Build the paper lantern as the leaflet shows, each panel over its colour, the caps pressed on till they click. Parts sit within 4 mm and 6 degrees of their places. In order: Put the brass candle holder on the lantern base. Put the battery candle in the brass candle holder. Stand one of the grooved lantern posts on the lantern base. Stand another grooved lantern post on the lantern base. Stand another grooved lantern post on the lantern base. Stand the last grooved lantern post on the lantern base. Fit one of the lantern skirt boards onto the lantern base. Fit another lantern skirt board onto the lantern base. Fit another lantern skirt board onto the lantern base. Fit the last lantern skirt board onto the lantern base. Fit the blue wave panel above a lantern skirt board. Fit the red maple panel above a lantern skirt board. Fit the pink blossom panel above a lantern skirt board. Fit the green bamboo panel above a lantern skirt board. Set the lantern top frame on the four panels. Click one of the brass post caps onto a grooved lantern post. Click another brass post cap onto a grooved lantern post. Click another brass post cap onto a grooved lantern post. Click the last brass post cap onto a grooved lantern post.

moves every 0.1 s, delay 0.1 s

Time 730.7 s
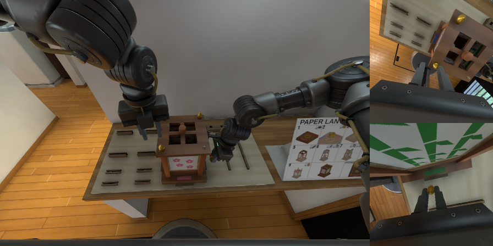C548 R530646325476597499497500600017e598547321 L473586314500600500596500528032e410501312 E500548

R499470501 L453522524500453500500e467519500
R498471500 L453525524500454500500e470520500
R498470500 L453529524500453500500e474515497
R499469500 L454531524501453500500e476515497
R499467500 L458533521501458501500e479520500
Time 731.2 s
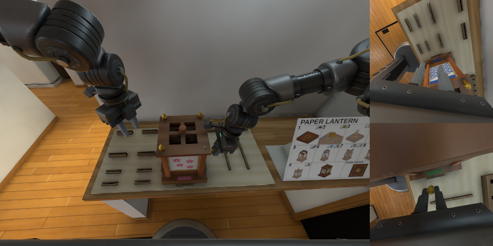C548 R530630325476597499498500600017e600535318 L451596326501600500547500588032e392508309 E500548

R498463499 L464534518500464501500e483525504
R496453497 L476531512500477500500e492522506
R492445494 L488525506501489500500
R487441488 L497514501
R481442481
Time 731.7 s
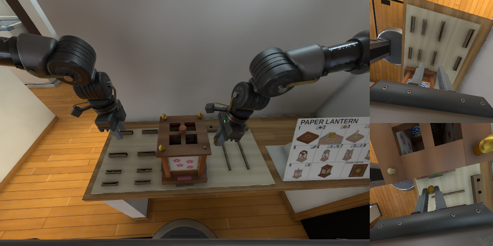C548 R529609323476597499498500600017e601519312 L437611334500600500497500600032e383519310 E500548

R476453477e489465485
R473466476e486471489
R475487479
R481503483
R489515490
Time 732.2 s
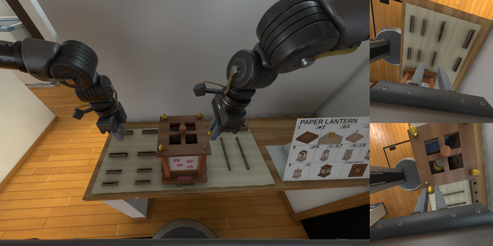C548 R519589315476597500498500600017e593503308 L437612334500600501496499600032e383520311 E500548

R495519497
R499516500
R499509500
hold
hold
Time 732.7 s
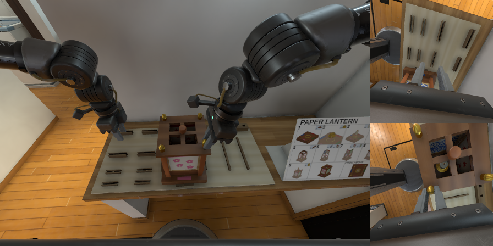C548 R516595311476597499497500600017e590507311 L437612334500600501497499600032e383520311 E500548

hold
hold
hold
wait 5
R500505501
R500510501
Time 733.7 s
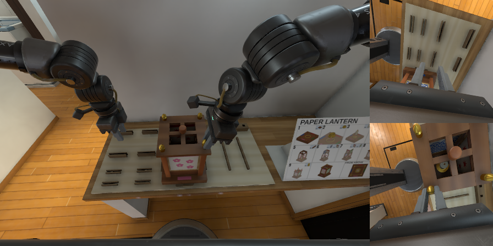C548 R516595311476597499497500600017e590507311 L437612334500600501497499600032e383520311 E500548

R500513500
R499512500
R499511500
R499510500
R500510500
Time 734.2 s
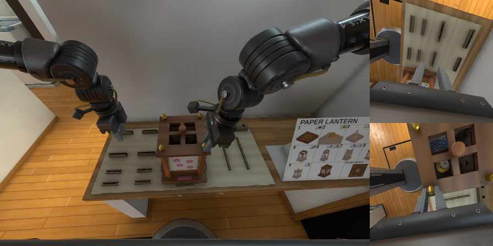C548 R516600311475597499497500600017e589511313 L437612334500600501497499600032e383520311 E500548

R500508501 L499502501
R500506501
R500502501
R499499501
R499497500
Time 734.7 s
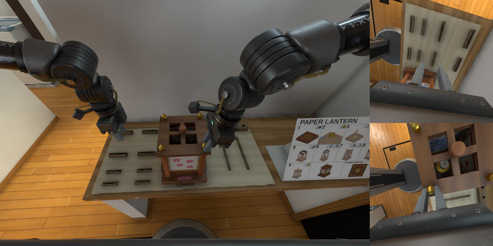C548 R516600311475597499497500600017e590511314 L437612334500600501497499600032e383520311 E500548

hold
R499497500
hold
hold
hold
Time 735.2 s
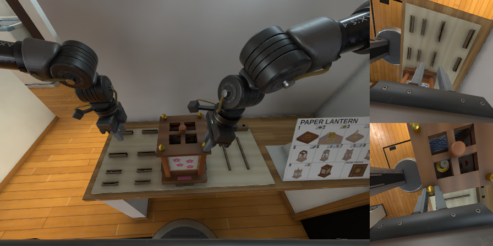C548 R516599311476597499497500600017e589510313 L437612334500600501497499600032e383520311 E500548

R499502500
R499504500500499500515
R499504500
Re504498497
hold
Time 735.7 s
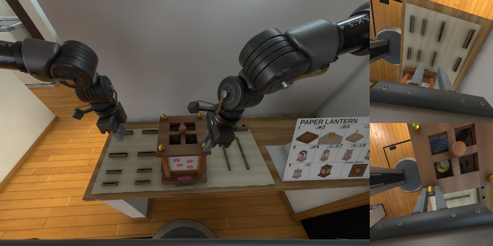C548 R516600311476597499497500600025e589511314 L437612334500600501497499600032e383520311 E500548

R499501500
hold
R499499500
R499489500
R500476501
R503464503501500499500
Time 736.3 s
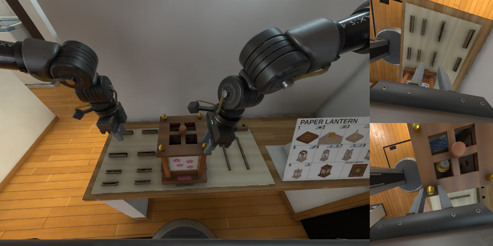C548 R516599311476597499497500600032e589509312 L437612334500600501497499600032e383520311 E500548

R510460506501500497518
R522463514500500495500
R534470523500500493500
R545482530500500491500e523490480
R552491534500500490500e520493482
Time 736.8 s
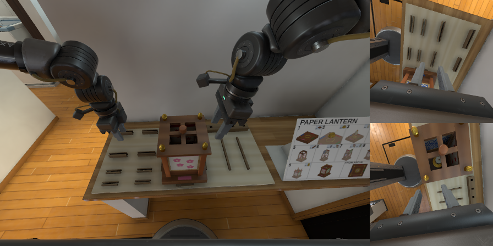C548 R525581316481598500496500600050e596499303 L437612334500600501497499600032e383520311 E500548

R554497535500501490500e516496487
R551502534501500490500
R542510528501500491500
R532517521501500492500
R518522512
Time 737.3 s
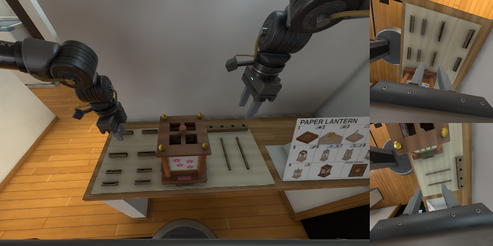C548 R549579332496600500497500600050e602497298 L437612334500600501497499600032e383520311 E500548

R507521505
R501514501
R499506500
hold
hold
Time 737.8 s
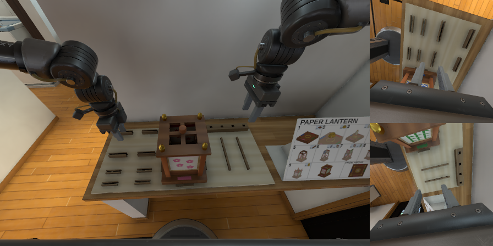C548 R555587335500600500497500600050e603501301 L437612334500600501497499600032e383520311 E500548

hold
hold
hold
hold
hold
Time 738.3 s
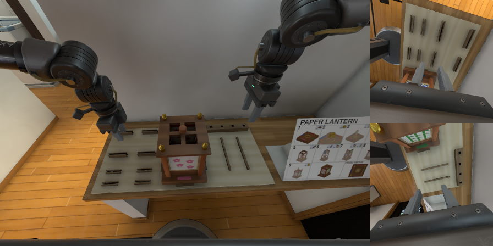C548 R555587335500600500497500600050e603501301 L437612334500600501497499600032e383520311 E500548

hold
hold
hold
hold
hold
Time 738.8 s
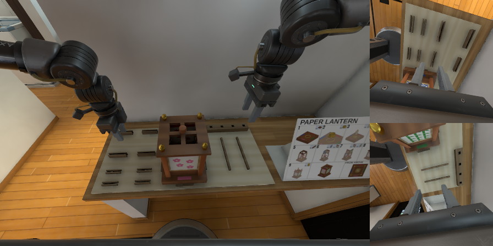C548 R555587335500600500497500600050e603501301 L437612334500600501497499600032e383520311 E500548

done
